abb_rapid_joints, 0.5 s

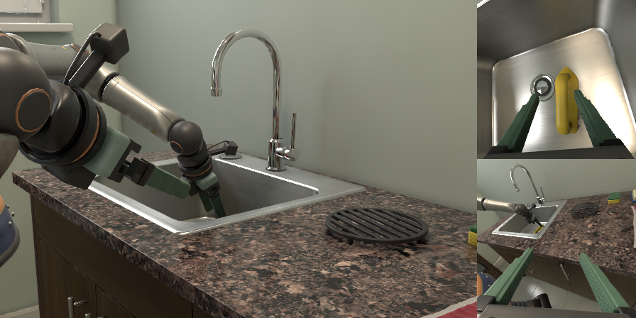R joints 33 33 -17 129 -94 76 8, 381 -41 1009, 20 88 -43, 85 -37 -37, 80. L joints 24 88 -53 103 -134 64 68, 359 589 752, 18 49 -85, 61 -74 -29, 61. Torso joints 274. Camera 543 -618 1150, -11 97 -22, 99 11 0
T_ROB_R: MoveAbsJ [32.8,33.4,-16.9,129.2,-94.3,76.3,7.5], vmax, fine, tool0;
T_ROB_R: g_MoveTo 80.0;
T_ROB_L: MoveAbsJ [24.1,88.3,-53.3,102.6,-134.2,64.2,68.0], vmax, fine, tool0;
T_ROB_L: g_MoveTo 60.6;
Set_torso [273.7];

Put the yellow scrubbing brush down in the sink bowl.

T_ROB_R: MoveAbsJ [32.9,33.4,-16.9,129.2,-94.3,76.3,7.6], vmax, fine, tool0;
T_ROB_L: MoveAbsJ [34.3,110.4,-55.1,119.5,-116.3,57.6,71.5], vmax, fine, tool0;
T_ROB_L: g_MoveTo 77.5;
